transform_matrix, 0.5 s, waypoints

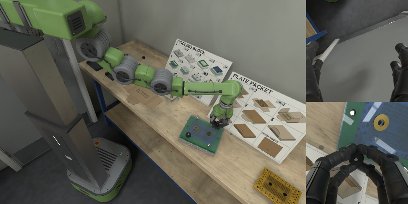R 223 -776 74, 1 0 -100, -23 97 0, 0, tips 20 -7 147, 18 7 147, -18 7 148, -18 -6 147. L 133 488 -9, 0 0 -100, -70 71 0, 126, tips 18 74 147, 18 -74 147, -18 -74 147, -18 74 147. Base. Camera -447 -696 832, 64 28 -71, 41 -91 0
right matrix: -0.973 -0.233 0.005 0.223 -0.233 0.973 -0.001 -0.776 -0.005 -0.002 -1.000 0.074; gripper: 0.000; thumb: 0.020 -0.007 0.147; index: 0.018 0.007 0.147; middle: -0.018 0.007 0.148; ring: -0.018 -0.006 0.147
left matrix: -0.710 -0.704 -0.002 0.133 -0.704 0.710 -0.002 0.488 0.003 0.000 -1.000 -0.009; gripper: 0.126; thumb: 0.018 0.074 0.147; index: 0.018 -0.074 0.147; middle: -0.018 -0.074 0.147; ring: -0.018 0.074 0.147
base: 0.000 0.000 0.000

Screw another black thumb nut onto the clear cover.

right matrix: -0.822 0.570 -0.006 0.222 0.570 0.822 -0.004 -0.777 0.002 -0.007 -1.000 0.072; thumb: 0.019 0.011 0.137; index: 0.018 -0.018 0.132; middle: -0.018 -0.020 0.132; ring: -0.018 0.021 0.132
left matrix: -0.710 -0.704 -0.002 0.133 -0.704 0.710 -0.001 0.488 0.002 0.000 -1.000 -0.008
